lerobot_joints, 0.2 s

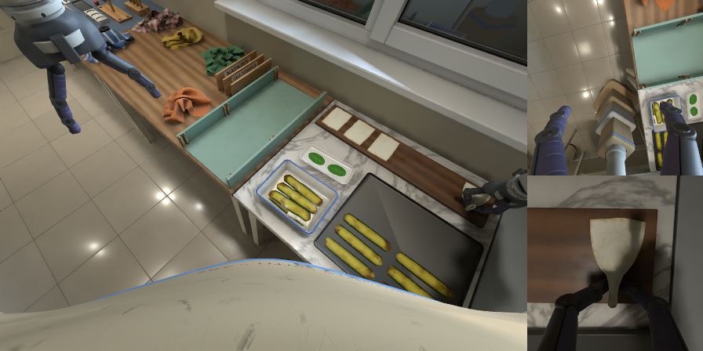R joints 67 60 -122 40 -36 22 -135, 331 -678 32, 10 -10 -99, -71 -70 0, 7, tips 0 -13 145, 0 10 145. L joints 141 29 -127 104 -72 39 -75, 378 268 397, 0 0 -100, 61 -79 0, 126, tips 0 75 146, 0 -74 147. Torso joints 591. Base. Head 0 60. Camera 83 -2 663, 50 0 -87, 0 -100 0
{"right_j1.pos": 67.3, "right_j2.pos": 59.9, "right_j3.pos": -121.7, "right_j4.pos": 40.5, "right_j5.pos": -36.0, "right_j6.pos": 21.9, "right_j7.pos": -135.4, "right_grip.pos": 5, "right_thumb_x.pos": 0.0, "right_thumb_y.pos": -13.2, "right_thumb_z.pos": 144.7, "right_index_x.pos": 0.0, "right_index_y.pos": 10.1, "right_index_z.pos": 144.7, "left_j1.pos": 140.6, "left_j2.pos": 29.1, "left_j3.pos": -126.5, "left_j4.pos": 104.2, "left_j5.pos": -72.0, "left_j6.pos": 39.1, "left_j7.pos": -75.1, "left_grip.pos": 100, "left_thumb_x.pos": 0.0, "left_thumb_y.pos": 74.6, "left_thumb_z.pos": 146.0, "left_index_x.pos": 0.0, "left_index_y.pos": -74.0, "left_index_z.pos": 146.6, "t1.pos": 590.8, "forward.pos": 0.0, "left.pos": 0.0, "turn_left.pos": 0.0, "pan.pos": -0.1, "tilt.pos": 60.1}

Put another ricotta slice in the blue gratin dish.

{"right_j1.pos": 67.9, "right_j2.pos": 60.2, "right_j3.pos": -121.8, "right_j4.pos": 41.0, "right_j5.pos": -36.4, "right_j6.pos": 21.8, "right_j7.pos": -135.6, "right_grip.pos": 3, "right_thumb_x.pos": 0.0, "right_thumb_y.pos": -12.0, "right_thumb_z.pos": 144.2, "right_index_x.pos": 0.0, "right_index_y.pos": 8.2, "right_index_z.pos": 144.0, "left_j1.pos": 140.6, "left_j2.pos": 29.1, "left_j3.pos": -126.5, "left_j4.pos": 104.2, "left_j5.pos": -72.0, "left_j6.pos": 39.1, "left_j7.pos": -75.1, "left_grip.pos": 100, "left_thumb_x.pos": 0.0, "left_thumb_y.pos": 74.6, "left_thumb_z.pos": 146.0, "left_index_x.pos": 0.0, "left_index_y.pos": -74.0, "left_index_z.pos": 146.6, "t1.pos": 590.8, "forward.pos": 0.0, "left.pos": 0.0, "turn_left.pos": 0.0, "pan.pos": -0.1, "tilt.pos": 60.0}
